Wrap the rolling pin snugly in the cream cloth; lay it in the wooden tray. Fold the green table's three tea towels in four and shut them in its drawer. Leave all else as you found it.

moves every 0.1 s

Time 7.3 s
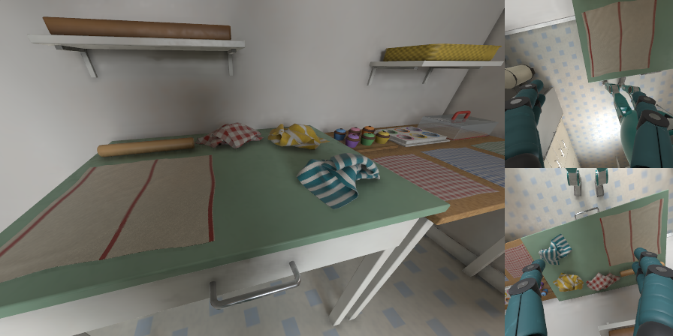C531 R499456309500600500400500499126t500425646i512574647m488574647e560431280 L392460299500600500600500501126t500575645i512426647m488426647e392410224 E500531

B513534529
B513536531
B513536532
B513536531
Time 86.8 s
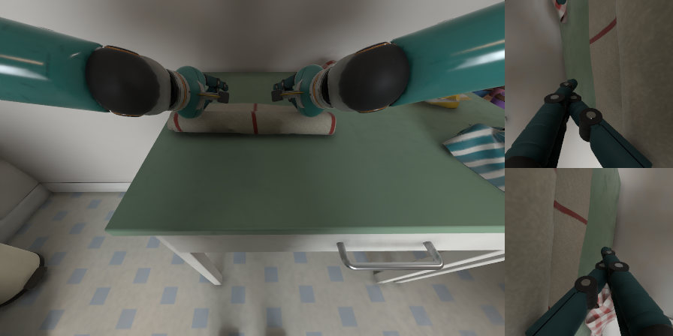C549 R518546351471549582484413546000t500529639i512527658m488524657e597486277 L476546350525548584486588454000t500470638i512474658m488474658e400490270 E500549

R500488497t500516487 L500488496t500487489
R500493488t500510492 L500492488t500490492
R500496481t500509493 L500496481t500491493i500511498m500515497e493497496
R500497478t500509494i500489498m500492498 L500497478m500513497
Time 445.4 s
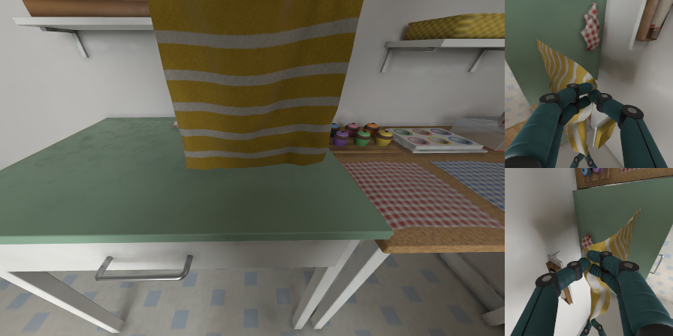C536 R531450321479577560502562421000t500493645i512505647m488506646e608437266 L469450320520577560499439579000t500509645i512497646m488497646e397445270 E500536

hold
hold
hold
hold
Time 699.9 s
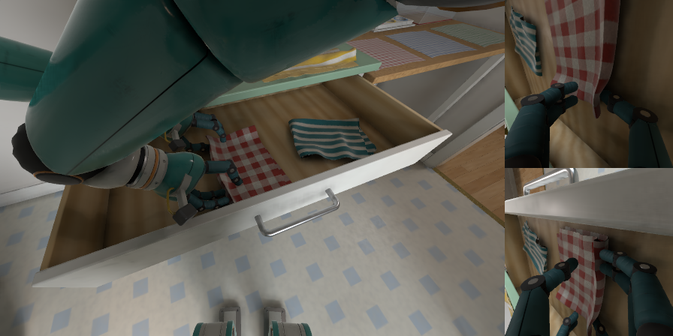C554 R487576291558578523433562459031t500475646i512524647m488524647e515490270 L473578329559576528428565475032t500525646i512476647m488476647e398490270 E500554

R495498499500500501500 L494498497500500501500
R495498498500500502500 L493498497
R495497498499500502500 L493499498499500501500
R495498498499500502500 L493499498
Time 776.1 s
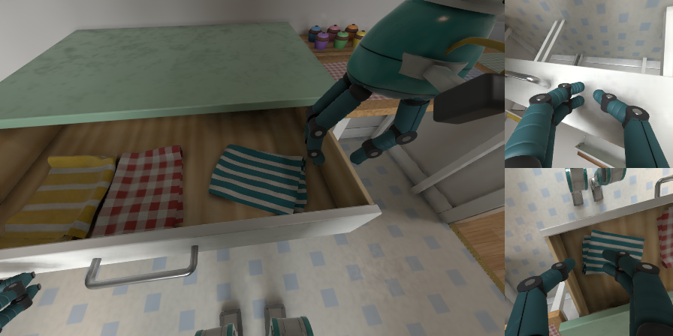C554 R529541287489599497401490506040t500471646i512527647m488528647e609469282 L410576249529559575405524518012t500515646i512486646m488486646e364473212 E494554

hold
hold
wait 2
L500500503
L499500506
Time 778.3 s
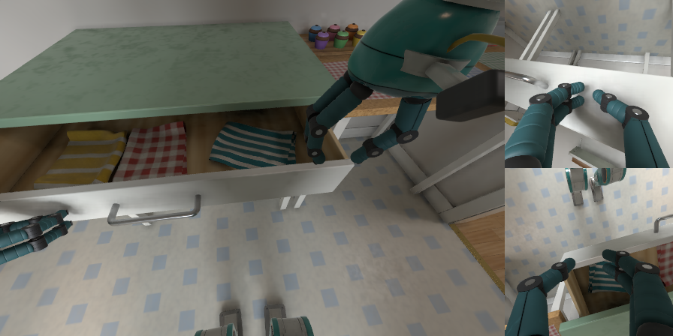C554 R529540287489599497401490506040t500471646i512527647m488528647e609469282 L407575275529560575405525518012t500515645i512486646m488486646e366471222 E494554

L497499524
L496499523
L496499523
L496499523
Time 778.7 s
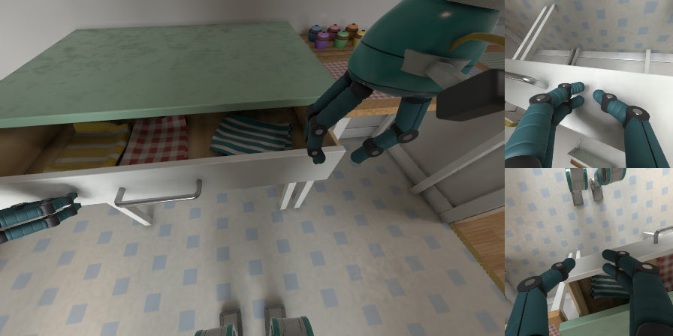C554 R529540287489599497401490506040t500471646i512527647m488528647e609469282 L405575283529560575405524518012t500515645i512486646m488486646e367471225 E494554

L497499524
L497499523
L497499523t500504501
L497499523
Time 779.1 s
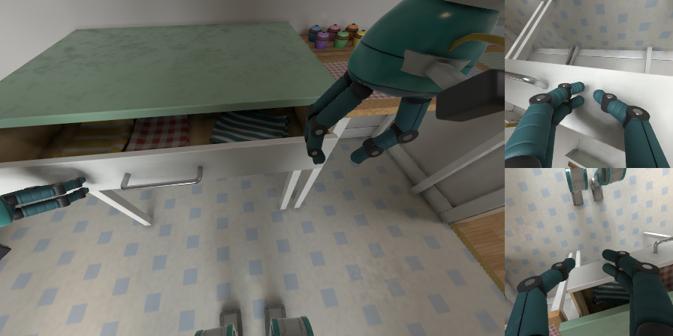C554 R529540287489599497401490506040t500471646i512527647m488528647e609469282 L404575293529560575405524518013t500515645i512486646m488486646e368472228 E494554

L496499524e505501512
L496500523
L496499523t500503502
L497499522
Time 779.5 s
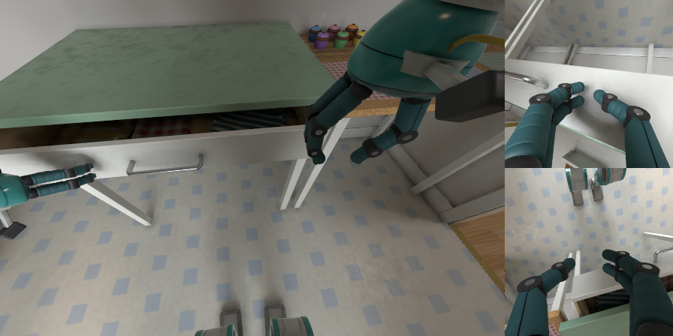C554 R529540287489599497401490506040t500471646i512527647m488528647e609469282 L403575303529559575405524518013t500516645i512486646m488486646e370473233 E494554

L497500523
L497500523t500503501
L497499521
L497499518
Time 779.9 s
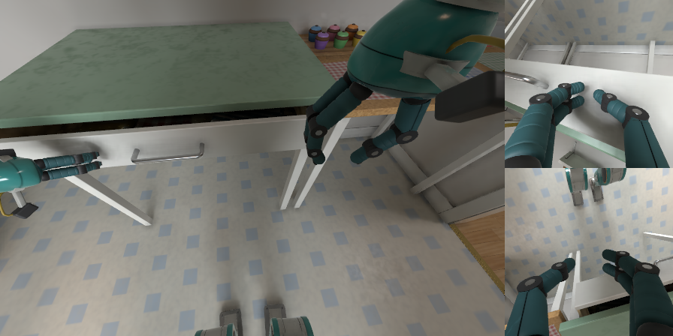C554 R529540287489599497401490506040t500471646i512527647m488528647e609469282 L402575311529559575405524518013t500515646i512486646m488486646e372474237 E494554

L498499516
L498499515
L498499511
hold
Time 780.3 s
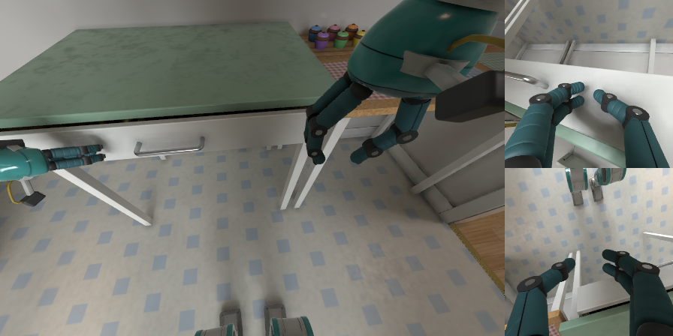C554 R529540287489599497401490506040t500471646i512527647m488528647e609469282 L401575316529559575405524518013t500516646i512486646m488486646e373475239 E494554

hold
hold
L499500504t500502500
L499500506
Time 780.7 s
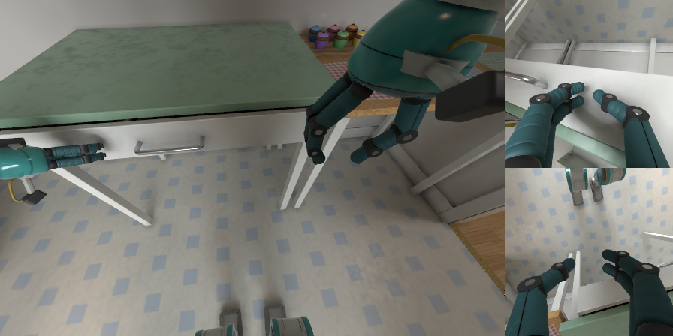C554 R529540287489599497401490506040t500471646i512527647m488528647e609469282 L401575317529559575405524518013t500515645i512486646m488486646e373475239 E494554

L499500508
L499500508
L499499508
L499499508
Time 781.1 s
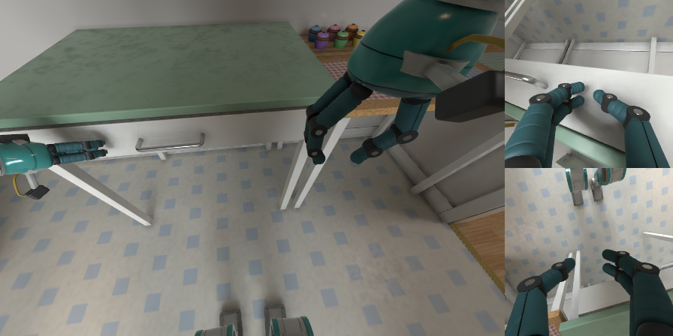C554 R529540287489599497401490506040t500471646i512527647m488528647e609469282 L400575320529559575405524518012t500515645i512486646m488486646e374476240 E494554

L499499509
L499500508
hold
L499499503t500502501
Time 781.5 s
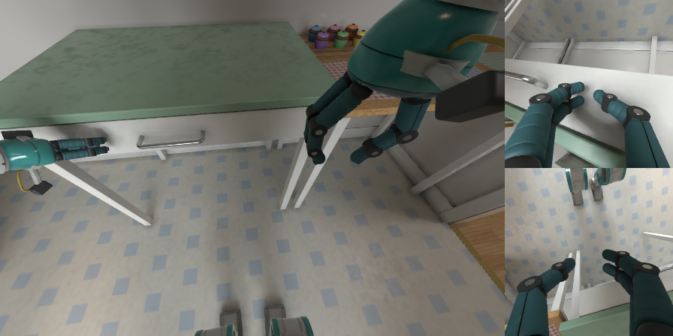C554 R529540287489599497401490506040t500471646i512527647m488528647e609469282 L400575322529559575405524518013t500515645i512486646m488486646e375477242 E494554

hold
hold
L500500503
L500500504
L500500504
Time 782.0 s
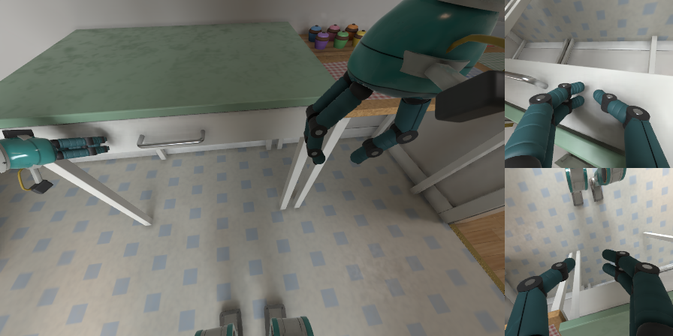C554 R529540287489599497401490506040t500471646i512527647m488528647e609469282 L400575323529559575405524518012t500515645i512486646m488486646e375477242 E494554

L499500504
L500499504t500503502
Le503498505
hold
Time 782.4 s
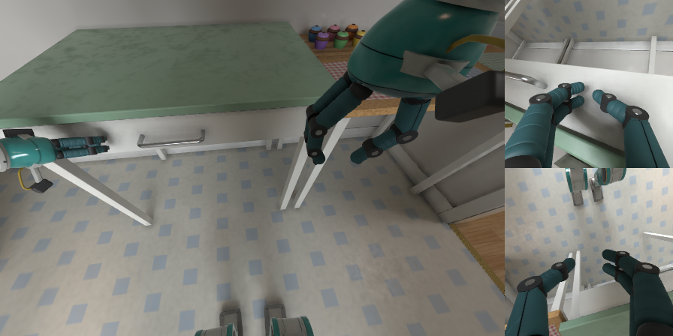C554 R529540287489599497401490506040t500471646i512527647m488528647e609469282 L400575323529560575405524517011t500514645i512486646m488486646e375476243 E494554

hold
L501499505
hold
L501499506t500505502
L501499507
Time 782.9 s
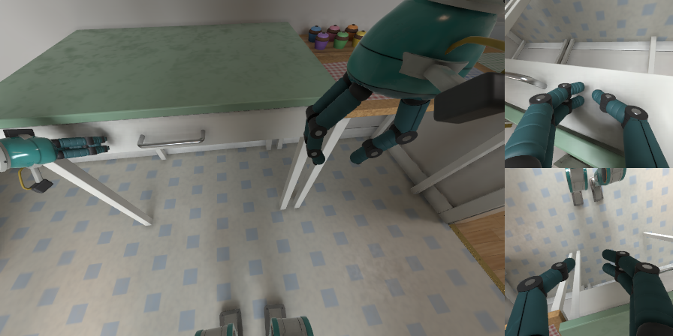C554 R529541287489599497401490506040t500471646i512527647m488528647e609469282 L399576323529560575405524517010t500513645i512486646m488486646e376476243 E494554

Lt500506502
Lt500507502
hold
Lt500508502
L502499505
L502499500t500509503
L502499493
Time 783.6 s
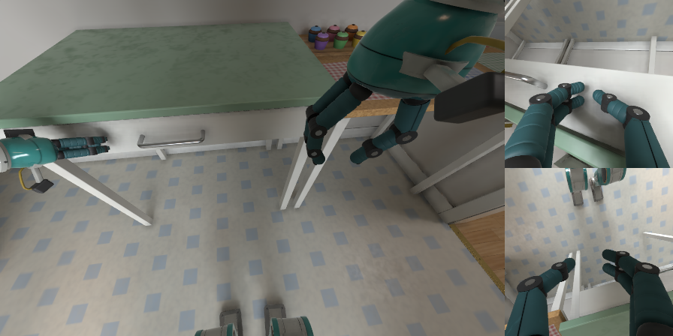C554 R529541287489599497401490506040t500471646i512527647m488528647e609469282 L400576323529559575405524517013t500515645i512486646m488486646e376476243 E494554

L502500488
Rt500497500i500504500m500503500 L502501483499500500500t500506500i500496500m500495500
Rt500495500i500505500m500504500 L502497480497500500500t500502498i500494500m500494500
Rt500497500i500503500m500502500 L503495477495501500500t500498498i500496500m500496500
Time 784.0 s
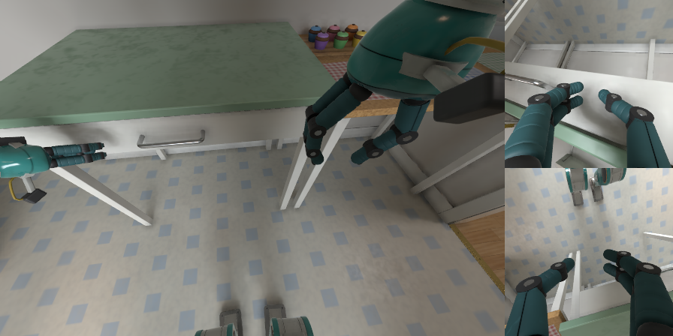C554 R529541287489599497401490506044t500469646i512530647m488530647e609469282 L401575316529561574405525517024t500523647i512483646m488483646e373474239 E494554

Rt500494500i500506500m500506500 L503494476494501500500t500505499i500490500m500490500
Rt500497500i500503500m500503500 L503494476494500499500t500502500i500495500m500495500
Rt500492500i500508500m500509500 L503494476494500499500t500510500i500488500m500488500
Rt500497500i500503500m500503500 L504493477494500499500t500503500i500496500m500496500
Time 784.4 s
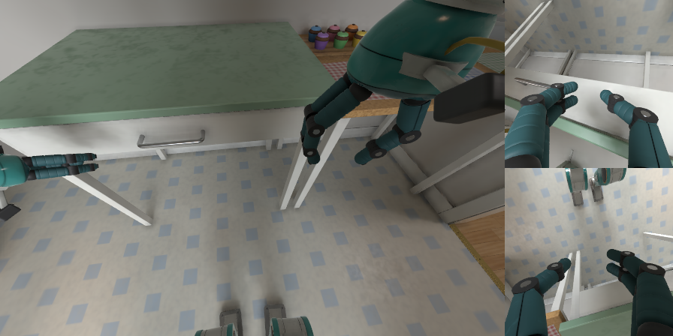C554 R529541287489599497401490506054t500464646i512535647m488535647e609469282 L402573305530567568405527515035t500527646i512475647m488475647e369468234 E494554

Rt500491500i500510500m500510500 L504487478492500500500t500510500i500490500m500490500e495477494
Rt500497500i500504500m500503500 L503481478490499500500t500503500i500497500m500497500
Rt500490499i500510499m500510499 L503478479489499500500t500511500i500490500m500490500
Rt500496499i500504499m500504499 L504478479489499500500t500503500i500497500m500497500
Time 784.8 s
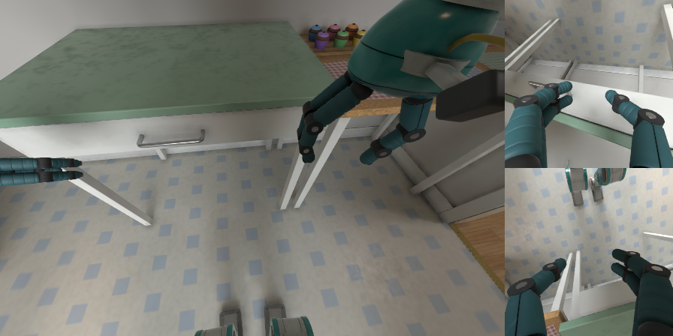C554 R529540287489599497401490506069t500457646i512543647m488542647e609469282 L404565295529576559405529510051t500534646i512467647m488467647e368456231 E494554

Rt500489500i500510500m500511500 L504479479489500500500t500510500i500490500m500489500
Rm500508500 L503480481490500501500t500516500i500484500m500484500
Rt500494500i500506500 L501487488494499501500t500516500i500484500m500484500
hold
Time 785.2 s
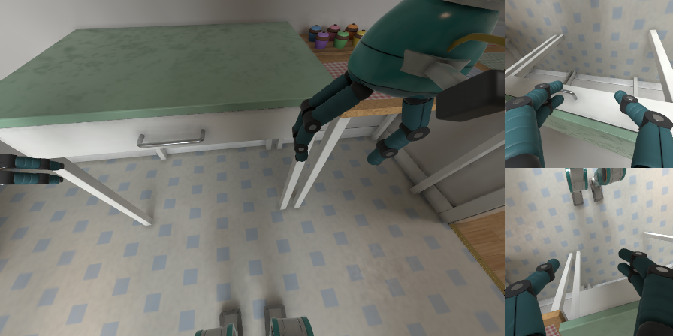C554 R529540287489599497401490506089t500446646i512552647m488552647e609469282 L406557287528583549405530505082t500550646i512452647m488452647e369443231 E494554

hold
hold
hold
hold
hold
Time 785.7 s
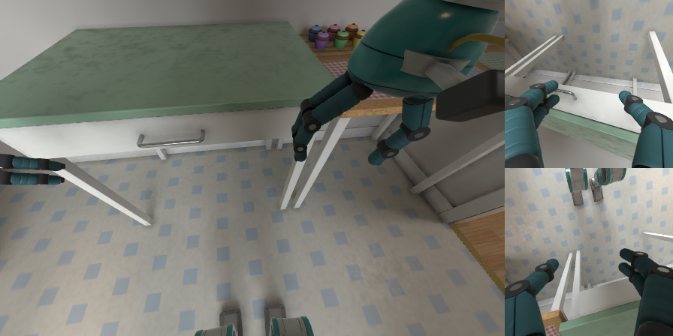C554 R529540287489599497401490506090t500446645i512553647m488553647e609469282 L406558287528583548405530505090t500554646i512448647m488448647e369443231 E494554

R501499500 L501500501
hold
hold
hold
E503492
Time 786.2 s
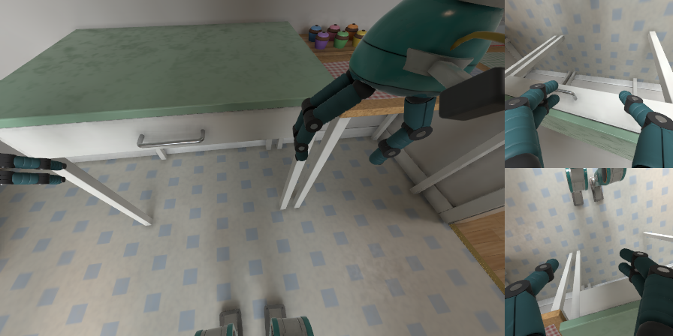C554 R530540287489599497401490506090t500446645i512553647m488553647e609468282 L406558287528583548405530505090t500554646i512448647m488448647e369443232 E494554

E512469
E524436
E536404
E544382
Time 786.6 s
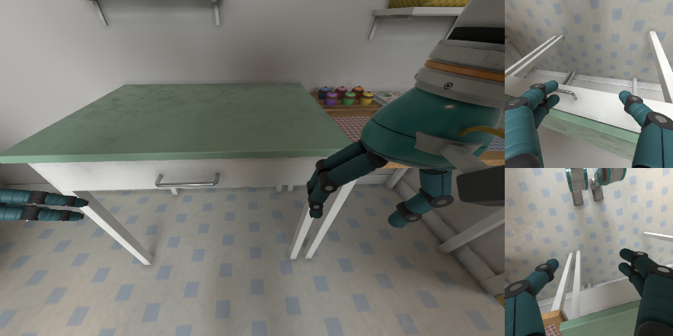C538 R536546280489599498402490517090t500446645i512553647m488553647e614475266 L413564294533583545406530515090t500554646i512448647m488448647e370449242 E501538

E546376
E542387
E532415
hold
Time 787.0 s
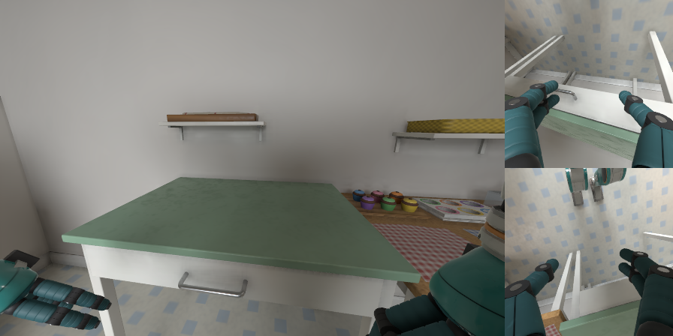C513 R544557271489599500406490533090t500446645i512553647m488553647e619485245 L425574305540583539410530530090t500554646i512448647m488448647e374459261 E510513

hold
hold
hold
hold
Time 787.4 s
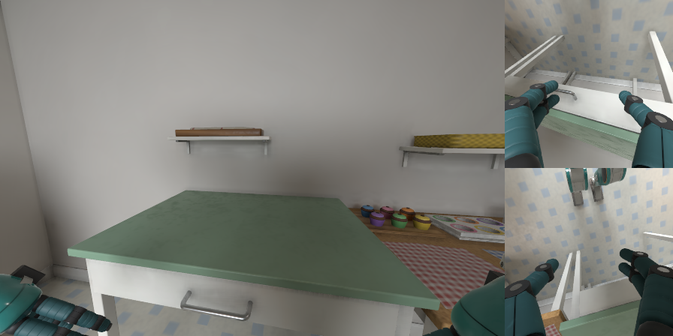C509 R545558270489599500407490535090t500446645i512553647m488553647e619487241 L427576307541583538410530533090t500554646i512448647m488448647e376461264 E511509

hold
hold
hold
hold
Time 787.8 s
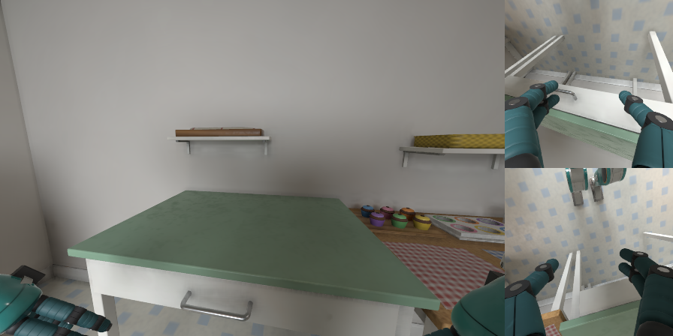C509 R545558270489599500407490536090t500446645i512553647m488553647e619487241 L427576307541583538410530533090t500554646i512448647m488448647e376461265 E511509

hold
hold
hold
hold
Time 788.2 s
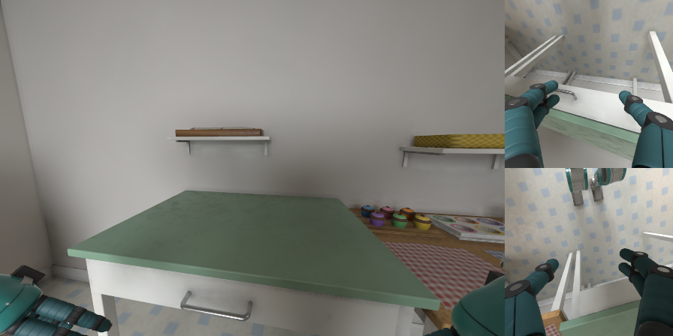C509 R545558270489599500407490536090t500446645i512553647m488553647e619487241 L427576307541583538410530533090t500554646i512448647m488448647e376461265 E511509

done
